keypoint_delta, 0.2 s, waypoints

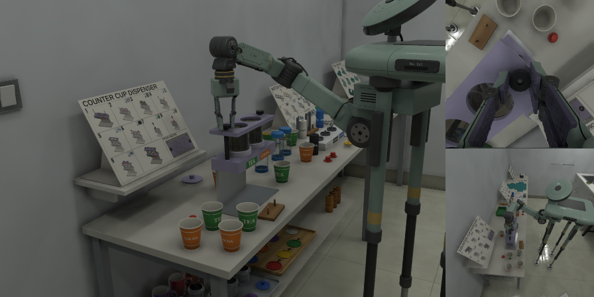R -5 355 1440, -1 100 -1, -98 -1 -22, 27. Base. Camera 682, -1 29 96, 100 4 0

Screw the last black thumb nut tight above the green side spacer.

R500500503484500485517500521 B500500500
